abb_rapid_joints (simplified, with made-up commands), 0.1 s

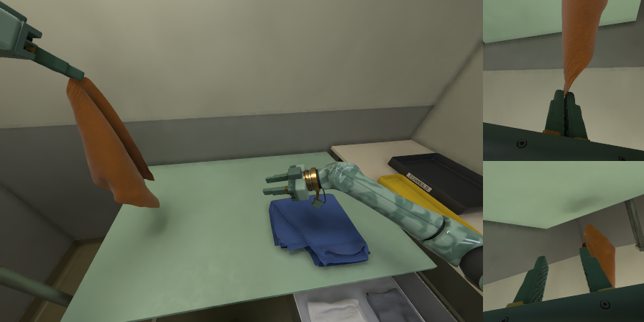R joints 36 54 -38 109 111 -51 -28, 492 -152 1034, 36 82 -44, -91 41 0, 44. L joints 90 42 -29 91 117 -126 52, 563 284 1364, 65 -34 -67, 47 88 1, 2. Torso joints 378. Base. Head -8 38. Camera 138 -12 1427, 78 -11 -62, -14 -99 0
T_ROB_R: MoveAbsJ [36.1,53.5,-38.3,109.5,110.8,-50.9,-28.2], v10, fine, tool0;
T_ROB_R: g_MoveTo 43.9;
T_ROB_L: MoveAbsJ [90.2,42.3,-28.8,91.0,117.3,-126.2,52.2], v10, fine, tool0;
T_ROB_L: g_MoveTo 2.0;
Set_torso [377.5];
Set_base [0.0,0.0,0.0];
Set_head [-8.0,38.0];

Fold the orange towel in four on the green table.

T_ROB_R: MoveAbsJ [36.9,51.3,-38.4,106.1,114.7,-53.8,-32.4], v150, fine, tool0;
T_ROB_L: MoveAbsJ [90.0,41.3,-28.4,91.3,121.6,-125.5,49.2], v150, fine, tool0;
T_ROB_L: g_MoveTo 3.5;
Set_base [0.1,0.1,0.0];
